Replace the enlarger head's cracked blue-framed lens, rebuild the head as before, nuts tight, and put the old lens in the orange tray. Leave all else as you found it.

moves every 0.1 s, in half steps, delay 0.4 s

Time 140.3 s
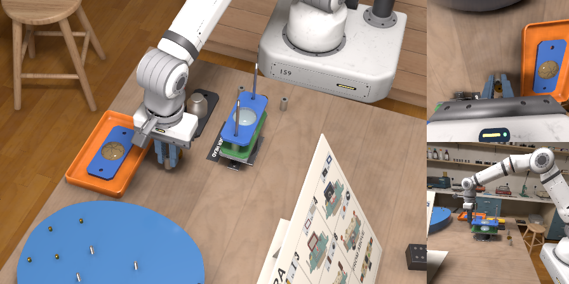C550 R481743447500600500407500536015e529653508

R541406499
R541406499
R543404498
R546410499
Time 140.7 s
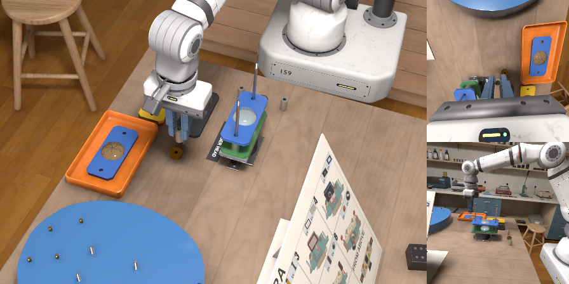C550 R488721448500600500407500537015e536646514

R565436500
R578466503
R561506501
R529536498
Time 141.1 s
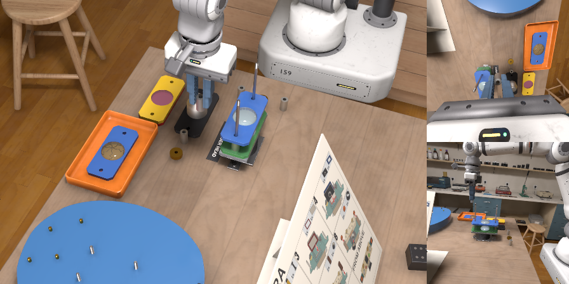C550 R496703449500600500407500537015e542641519

R505536495
R498516494
hold
hold
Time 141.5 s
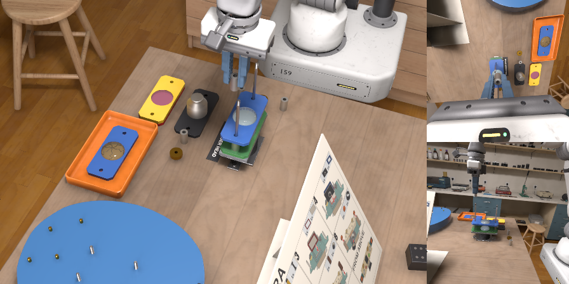C550 R512692450499600500407499537015e549637524

hold
hold
R499504496
R499508496
